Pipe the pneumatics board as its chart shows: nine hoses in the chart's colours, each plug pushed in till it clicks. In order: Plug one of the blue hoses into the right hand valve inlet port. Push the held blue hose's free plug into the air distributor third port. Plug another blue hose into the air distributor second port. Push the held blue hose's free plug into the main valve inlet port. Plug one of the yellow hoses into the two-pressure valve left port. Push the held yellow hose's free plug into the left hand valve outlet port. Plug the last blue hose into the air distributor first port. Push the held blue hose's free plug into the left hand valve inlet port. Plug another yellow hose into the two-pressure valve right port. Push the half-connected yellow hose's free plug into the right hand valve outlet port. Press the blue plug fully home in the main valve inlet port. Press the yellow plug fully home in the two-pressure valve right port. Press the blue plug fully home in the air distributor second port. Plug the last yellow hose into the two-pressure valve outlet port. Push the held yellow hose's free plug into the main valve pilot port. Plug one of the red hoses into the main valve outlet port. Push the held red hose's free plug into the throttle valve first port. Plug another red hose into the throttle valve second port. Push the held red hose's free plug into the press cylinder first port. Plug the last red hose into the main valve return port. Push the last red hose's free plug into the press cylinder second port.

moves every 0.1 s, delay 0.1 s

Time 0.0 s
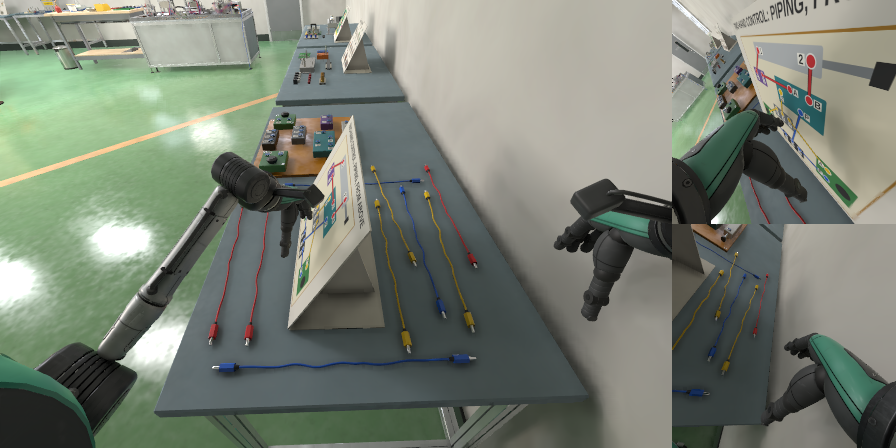C541 R578579313500600500532500595096t515488623i521606624m504606625r487607622l472604602e584595238 L477602363501600500469500405096t515512623i521394624m504394625r487393622l472396602e418592284 E518536

hold
L497493498500502499500
L493484495501505497500
L488472491502509496500
L483460487503513494500
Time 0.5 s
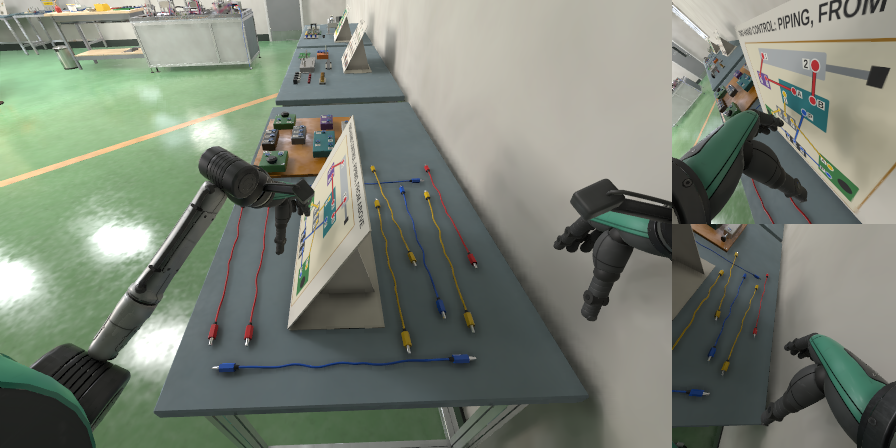C541 R578579313500600500532500595096t515488623i521606624m504606625r487607622l472604602e584595238 L475597362503600501464502407096t515512623i521394624m504394625r487393622l472396602e416592283 E518536

L480453485503515492500
L479452484502515492500
L480452485502516492500
L480452486503516492500
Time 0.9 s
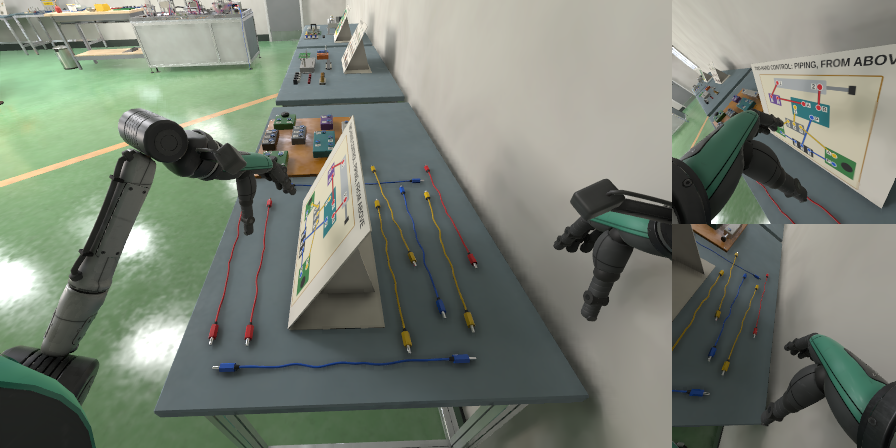C541 R578579313500600500532500595096t515488623i521606624m504606625r487607622l472604602e584595238 L467577356515599504445511417096t515512623i521394624m504394625r487393622l472396602e410588282 E518536

L479452485503516492500
L479453485502515493500e489483511
L482459487502513494500e486480509
L486468491501510495500e486482506
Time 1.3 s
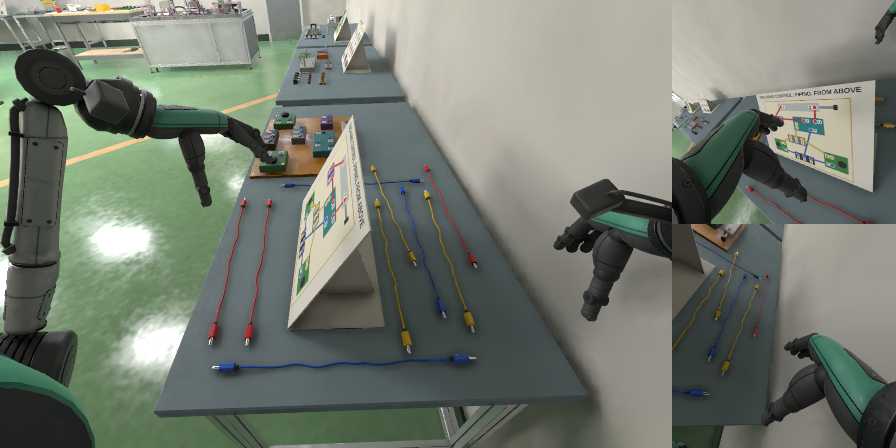C541 R578579313500600500532500595096t515488623i521606624m504606625r487607622l472604602e584595238 L458557349526596504430522432096t515512623i521394624m504394625r487393622l472396602e406583286 E518536

L491481495500507496500e490488503
L497492498500503498500
hold
hold
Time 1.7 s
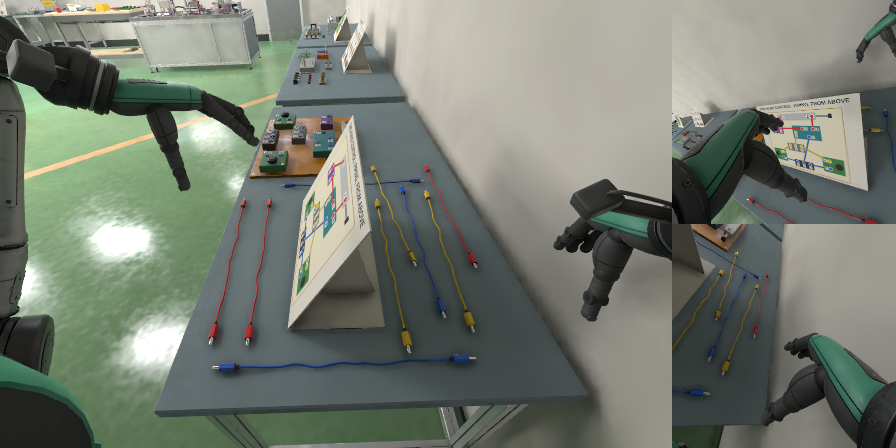C541 R578579313500600499532500595096t515488623i521606624m504606625r487607622l472604602e584595238 L455550347531595502425526439096t515512623i521394624m504394625r487393622l472396602e402577287 E518536

hold
B499501500
B498503499
L499500499 B496505497
B493507496
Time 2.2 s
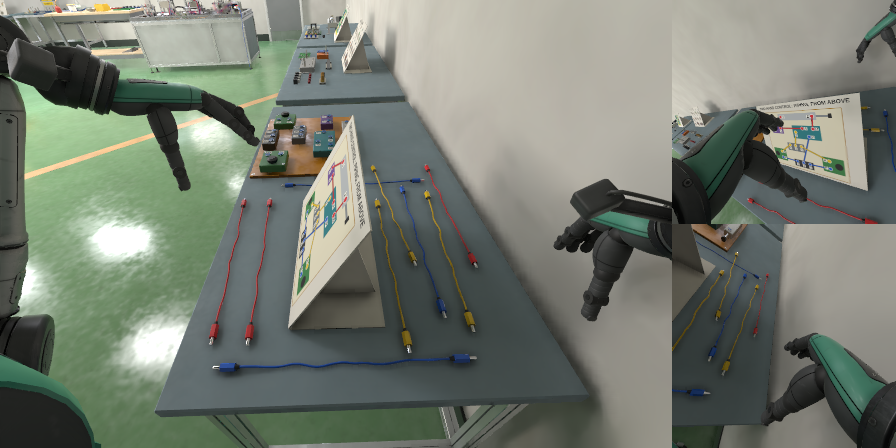C541 R578579313500600499532501595096t515488623i521606624m504606625r487607622l472604602e584595238 L455550347531595502425526438096t515512623i521394624m504394625r487393622l472396602e401577287 E518536

R499499499 B491510496
B489513495
B486516493
B484518491
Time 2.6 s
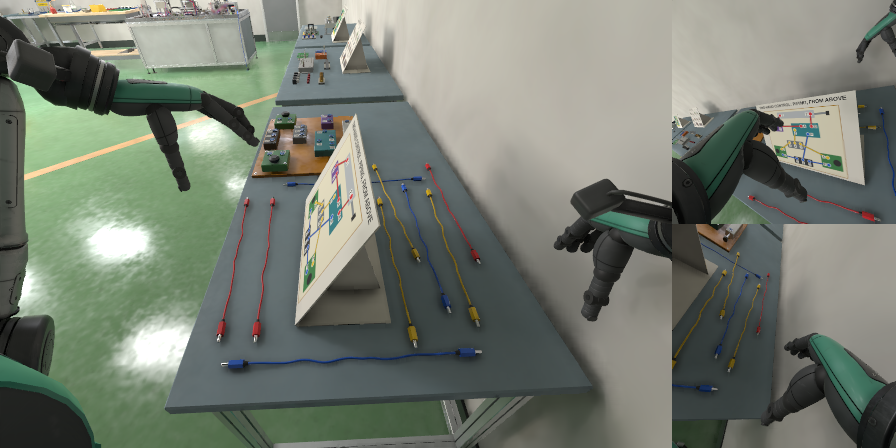C541 R578579313500600500532500595096t515488623i521606624m504606625r487607622l472604602e584595238 L455550347531595502425526438096t515512623i521394624m504394625r487393622l472396602e401577287 E518536

B483520491
B481523490
B479525489
B477527488
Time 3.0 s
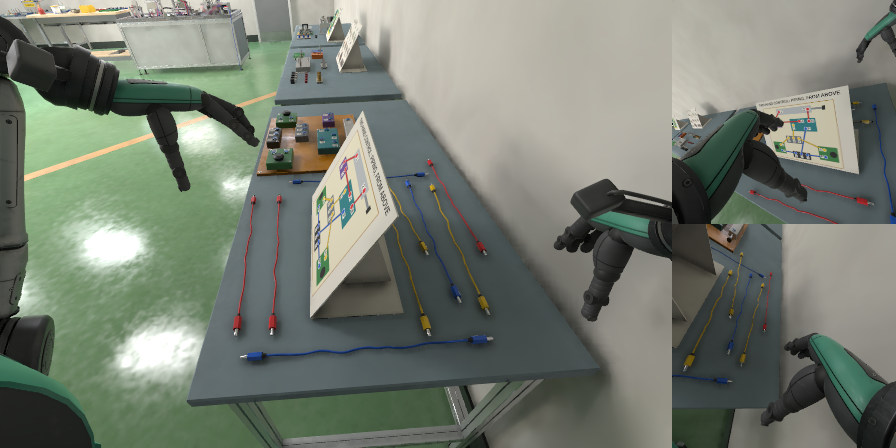C541 R577579313500600500532501595096t515488623i521606624m504606625r487607622l472604602e584595238 L455550347531595502425526438096t515512623i521394624m504394625r487393622l472396602e401577287 E518536

B475529487
B473531486
B472533485
B471535485
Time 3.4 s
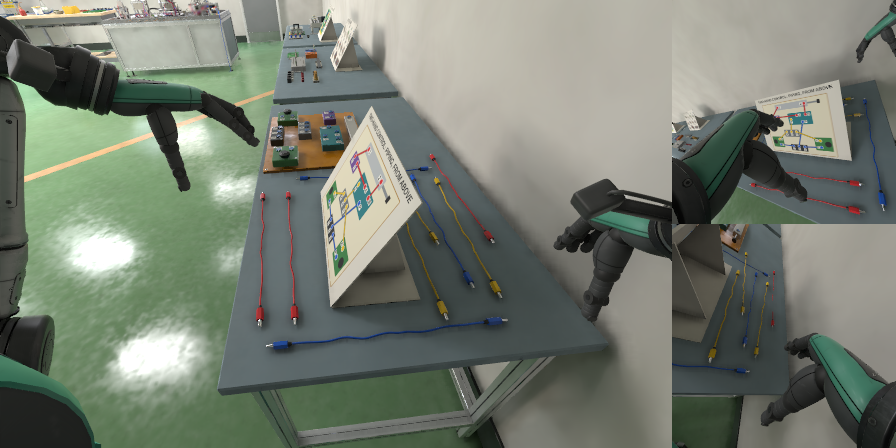C541 R578579313500600499532501595096t515488623i521606624m504606625r487607622l472604602e584595238 L455550347531595502425526438096t515512623i521394624m504394625r487393622l472396602e401577287 E518536

B470536484
B469537483
B468538483
B466539483
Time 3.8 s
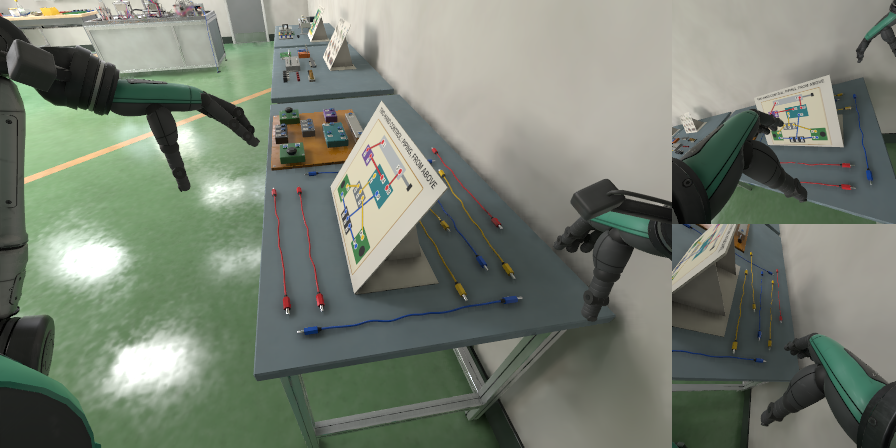C541 R578579313500600500532500595096t515488623i521606624m504606625r487607622l472604602e584595238 L455550347531595502426526438096t515512623i521394624m504394625r487393622l472396602e401577287 E518536

B466540482
B465541482
B465542482
B465542481
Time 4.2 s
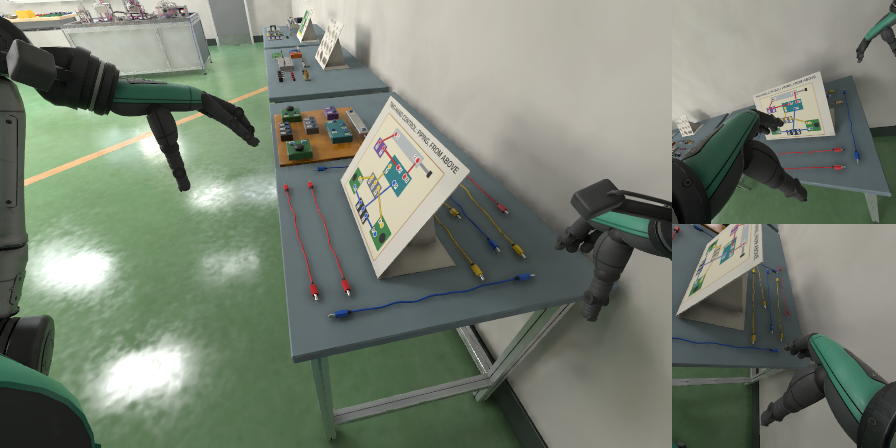C541 R578579313500600500532500595096t515488623i521606624m504606625r487607622l472604602e584595239 L455550347531595502425526438096t515512623i521394624m504394625r487393622l472396602e401578287 E518536

B465542481
B464542481
B464542481
B464542482
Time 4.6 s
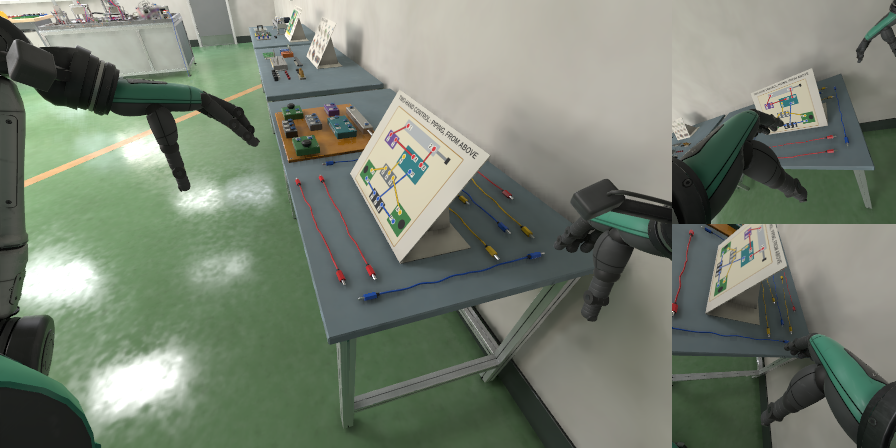C541 R578579313500600500532500595096t515488623i521606624m504606625r487607622l472604602e584595238 L455550347531595502426526438096t515512623i521394624m504394625r487393622l472396602e401577287 E518536

B465542482
B466541482
L500500501 B467540482
B467539483
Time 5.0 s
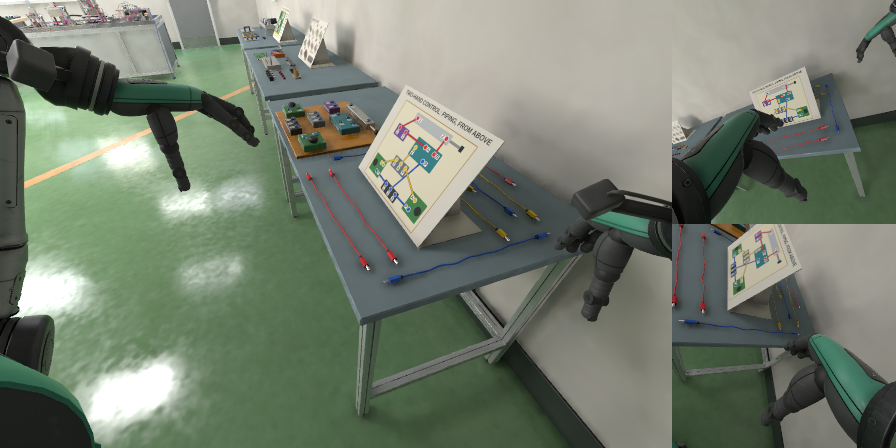C541 R578579313500600500532500595096t515488623i521606624m504606625r487607622l472604602e585595239 L455550347531595502426526438096t515512623i521394624m504394625r487393622l472396602e402578287 E518536

B468538483
B469536484
B470535484
B471534485
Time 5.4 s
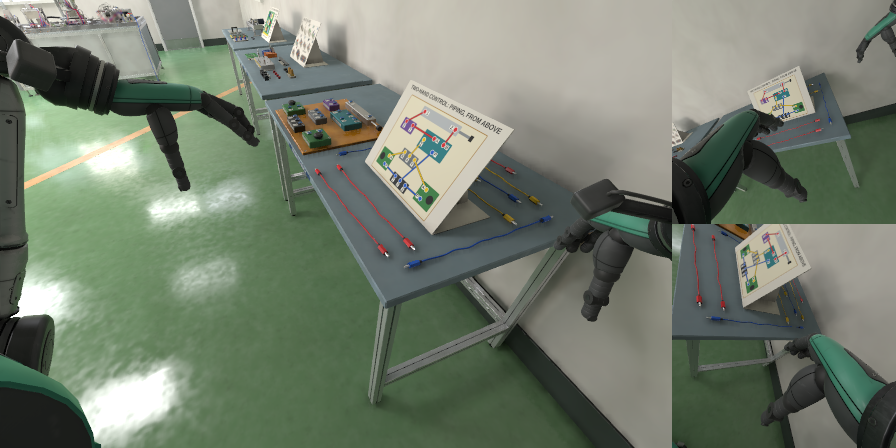C541 R578579313500600500532500595096t515488623i521606624m504606625r487607622l472604602e585595239 L455550347531595502426526438096t515512623i521394624m504394625r487393622l472396602e402577288 E518536

B473532486
B475530487
B476528487
B478526488
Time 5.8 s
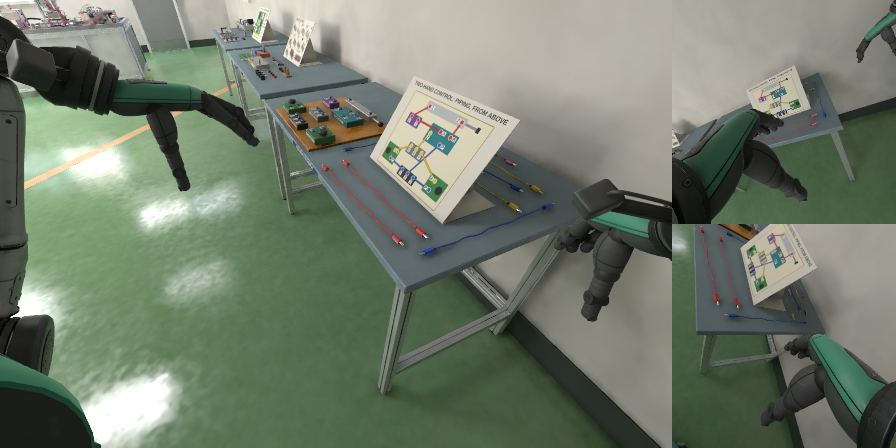C541 R578579313500600500532500595096t515488623i521606624m504606625r487607622l472604602e585595239 L455550347531595502426526438096t515512623i521394624m504394625r487393622l472396602e402577288 E518536

B480524490
B481521491
B483519491
B486517492
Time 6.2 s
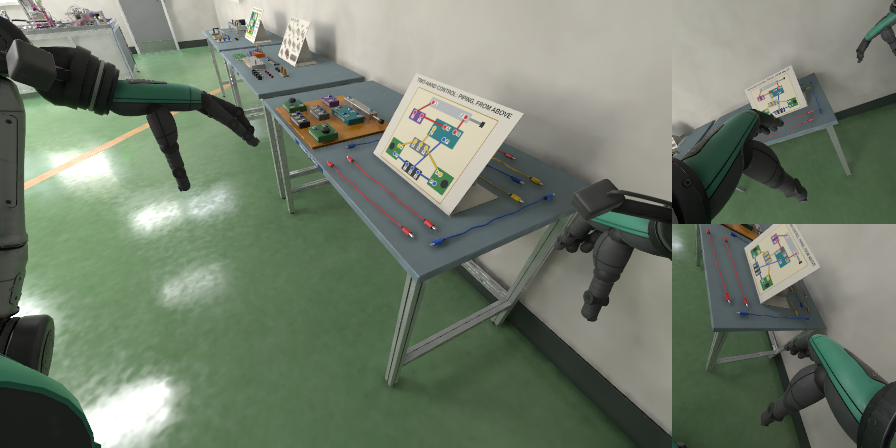C541 R578579313500600500532500595096t515488623i521606624m504606625r487607622l472604602e585595238 L455550347531595502426526438096t515512623i521394624m504394625r487393622l472396602e402577287 E518536

B488514494
B490512495
B492509496
B494506497
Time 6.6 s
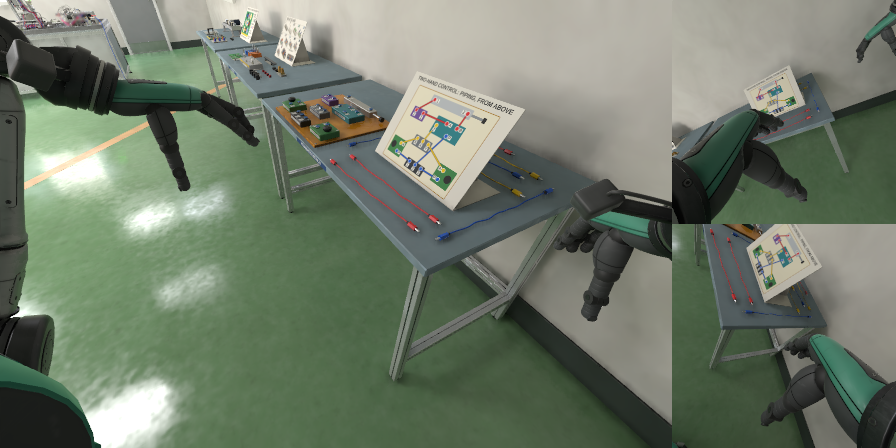C541 R578579313500600500532500595096t515488623i521606624m504606625r487607622l472604602e584595238 L455550347531595502426526438096t515512623i521394624m504394625r487393622l472396602e402577287 E518536

B496504498
hold
B502502499
B505504499
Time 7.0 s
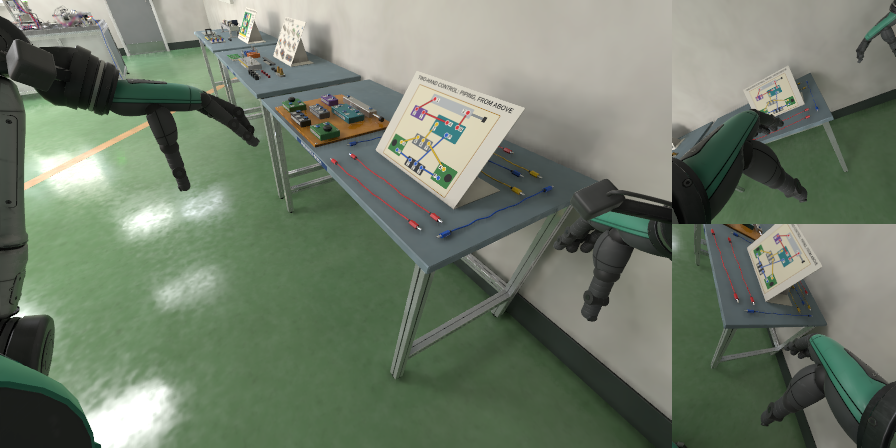C541 R578579313500600500532500595096t515488623i521606624m504606625r487607622l472604602e584595239 L455550347531595502426526438096t515512623i521394624m504394625r487393622l472396602e402577288 E518536

B508507498
B511509496
B514512495
B516515494
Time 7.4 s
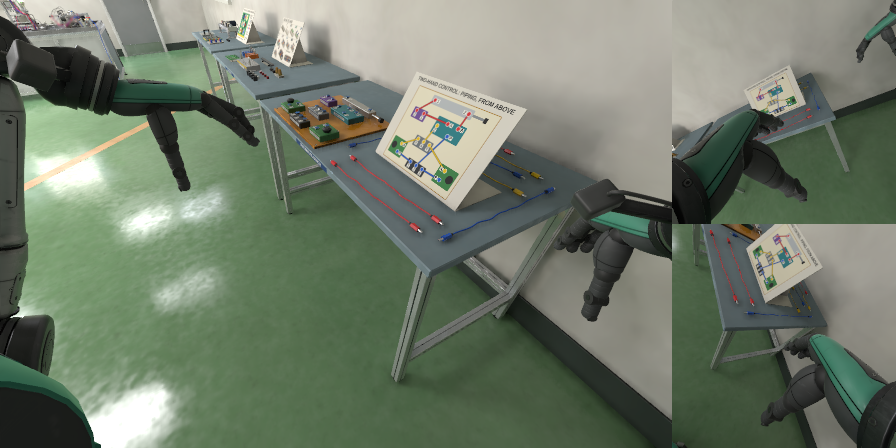C541 R578579313500600500532500595096t515488623i521606624m504606625r487607622l472604602e584595239 L455550347531595502426526438096t515512623i521394624m504394625r487393622l472396602e401578288 E518536

B519518493
B522520493
B525522492
B528525491
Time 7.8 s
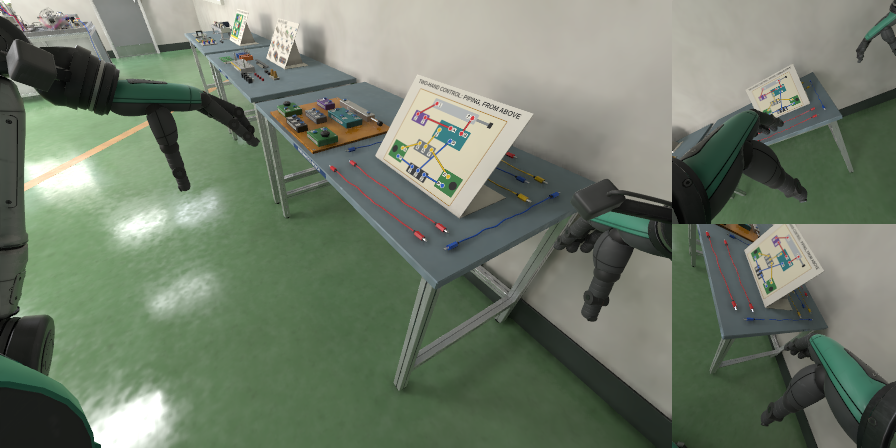C541 R578579313500600500532500595096t515488623i521606624m504606625r487607622l472604602e584595239 L455550347531595502426526438096t515512623i521394624m504394625r487393622l472396602e401578288 E518536

B530527490
B532529489
B535531488
B537532487
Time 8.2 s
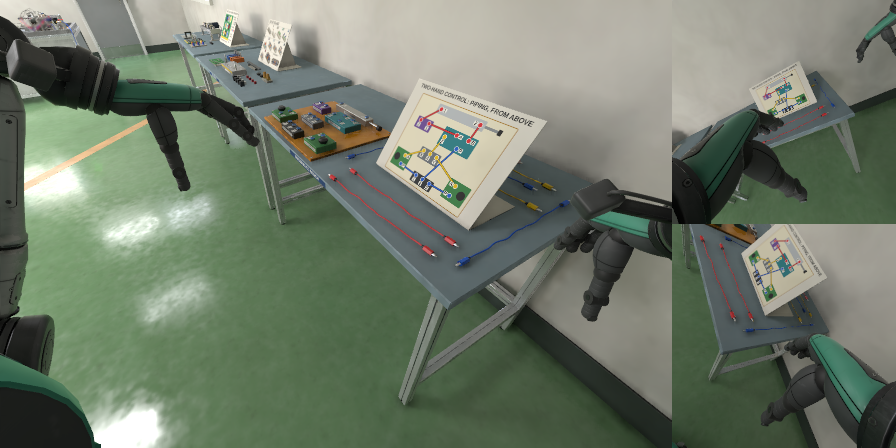C541 R578579313500600500532500595096t515488623i521606624m504606625r487607622l472604602e584595239 L455550347531595502426526438096t515512623i521394624m504394625r487393622l472396602e401577287 E518536

B538534487
B540536487
B542537486
B543537485
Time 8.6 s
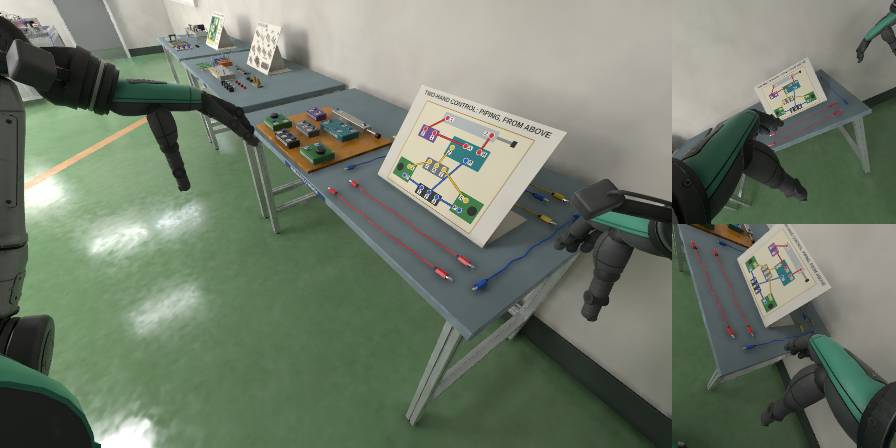C541 R578579313500600500532500595096t515488623i521606624m504606625r487607622l472604602e584595239 L455550347531595502425526438096t515512623i521394624m504394625r487393622l472396602e401577288 E518536

B543538485
B544540485
B545541485
B546540484
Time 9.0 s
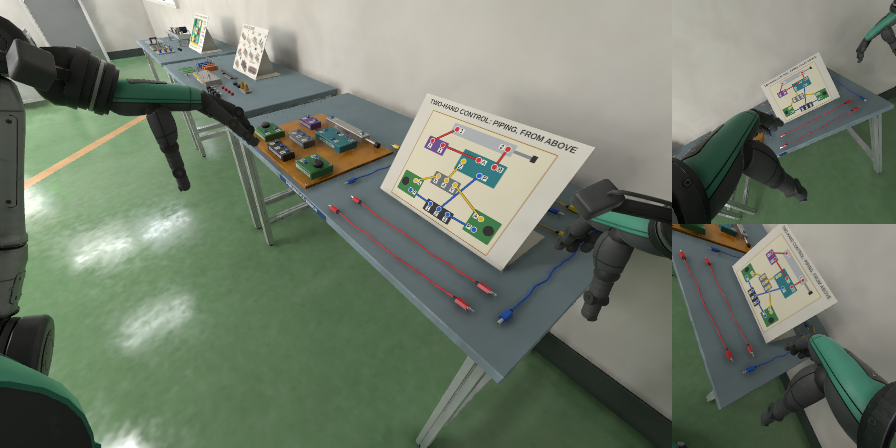C541 R578579313500600500532500595096t515488623i521606624m504606625r487607622l472604602e584595239 L455550347531595502425526438096t515512623i521394624m504394625r487393622l472396602e401577287 E518536

B547540484
B547541484
B546541485
B545540485
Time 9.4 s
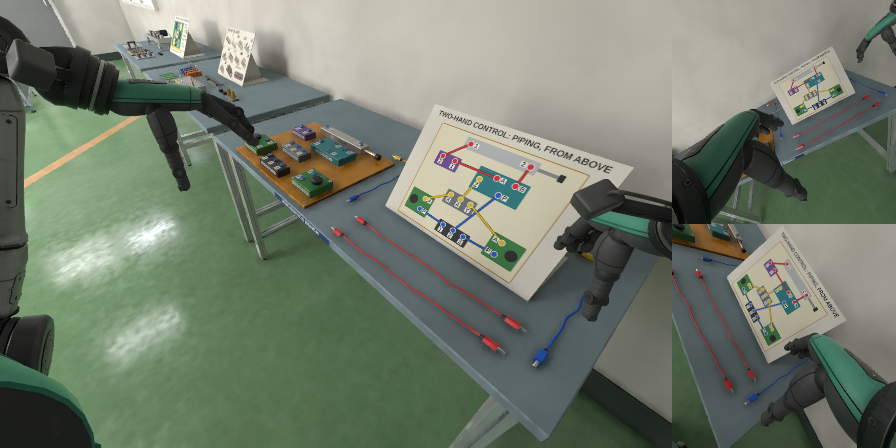C541 R578579313500600500532500595096t515488623i521606624m504606625r487607622l472604602e584595238 L455550347531595502426526438096t515512623i521394624m504394625r487393622l472396602e401577287 E518536

B545540485
B544540485
B543538485
B542537485
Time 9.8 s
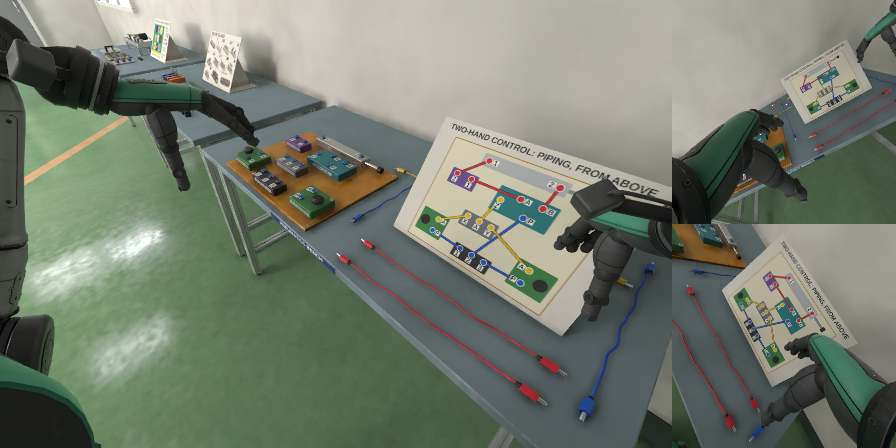C541 R578579313500600500532500595096t515488623i521606624m504606625r487607622l472604602e584595238 L455550347531595502426526438096t515512623i521394624m504394625r487393622l472396602e402577287 E518536

B541536486
B539535487
B537533488
B535531488
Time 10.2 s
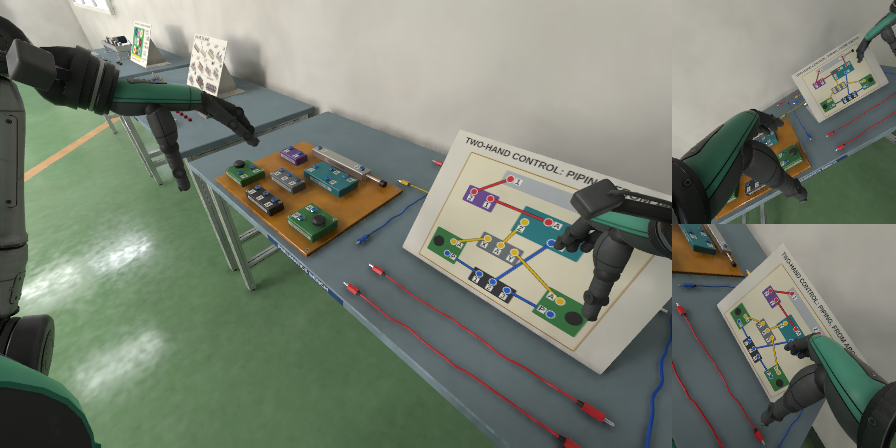C541 R578579313500600499532500595096t515488623i521606624m504606625r487607622l472604602e584595238 L455550347531595502426526438096t515512623i521394624m504394625r487393622l472396602e402577287 E518536

B533530489
B531528489
B529525490
B526523491
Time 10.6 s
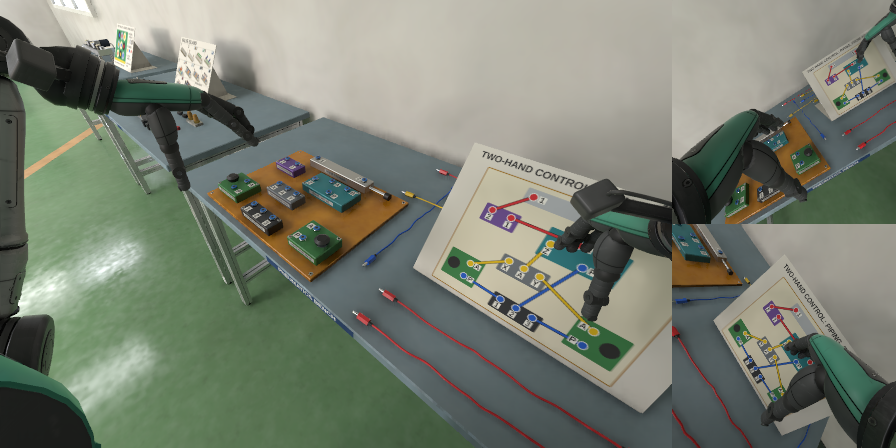C541 R578579313500600499532501595096t515488623i521606624m504606625r487607622l472604602e584595238 L455550347531595502426526438096t515512623i521394624m504394625r487393622l472396602e402577287 E518536

B523521492
B521519493
B518516494
B515513495
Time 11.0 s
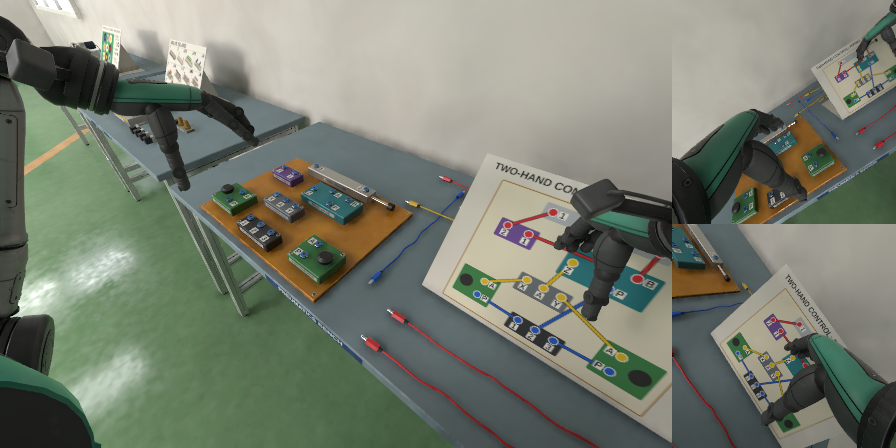C541 R578579313500600499532501595096t515488623i521606624m504606625r487607622l472604602e584595238 L455550347531595502426526438096t515512623i521394624m504394625r487393622l472396602e402577287 E518536

B512511496
B509508497
B506505498
hold
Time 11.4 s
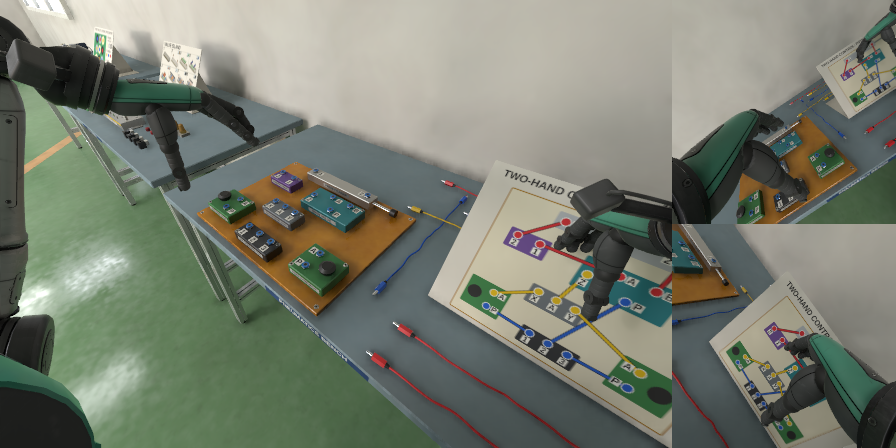C541 R578579313500600499532501595096t515488623i521606624m504606625r487607622l472604602e584595238 L455550347531595502426526438096t515512623i521394624m504394625r487393622l472396602e402577287 E518536

hold
hold
hold
hold
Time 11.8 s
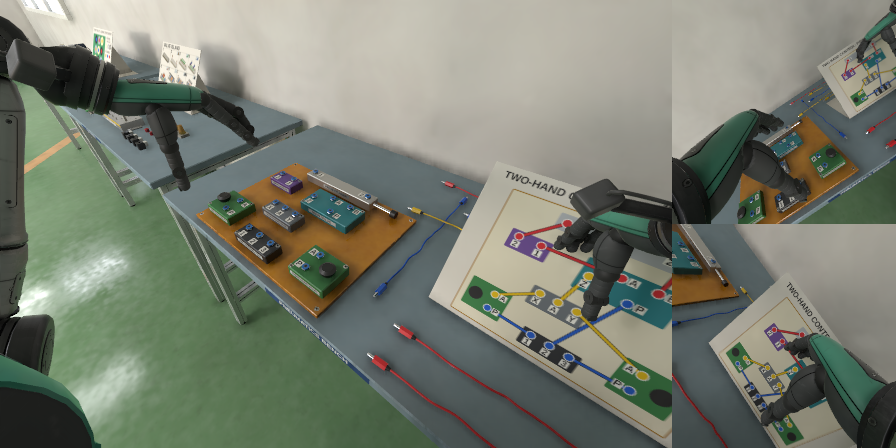C541 R578579313500600500532500595096t515488623i521606624m504606625r487607622l472604602e584595239 L455550347531595502426526438096t515512623i521394624m504394625r487393622l472396602e401577288 E518536

hold
Rm500497500
Ri498500500m500480498r500487501l500497502
Ri496500500m501453483r500460494l502476507
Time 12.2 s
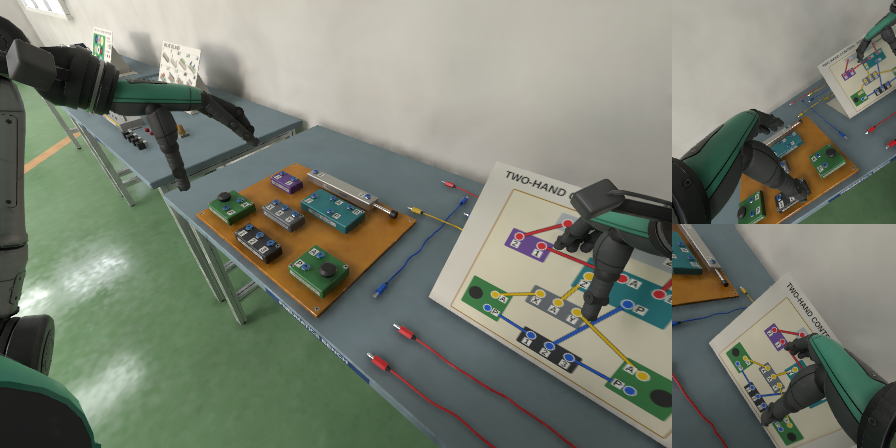C541 R578579313500600499532500595096t515488623i521606624m504606625r487607622l472604602e584595238 L455550347531595502426526438096t515512623i521394624m504394625r487393622l472396602e402577287 E518536

Ri495500500m502444459r502439468l506444494
Rm502461454r503449451l507439465
Ri498500500m501484467r502476453l504462454
Rr501495474l501490464
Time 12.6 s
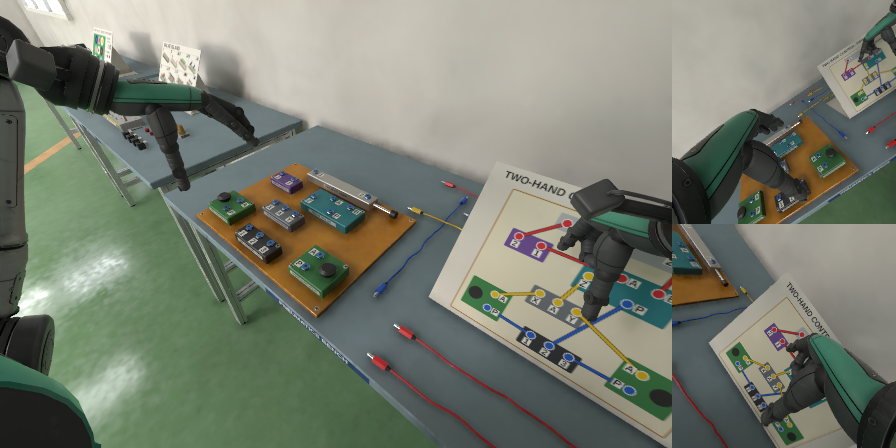C541 R578579313500600500532500595073t515488623i516605624m505546588r489545593l477548596e584595238 L455550347531595502426526438096t515512623i521394624m504394625r487393622l472396602e402577287 E518536

Rl500501488
Rl501500498
Rr500500499l501500498
Rl501500498 Li501500500r500513502l500503502
Li502500500m501500500r500546492l502524507
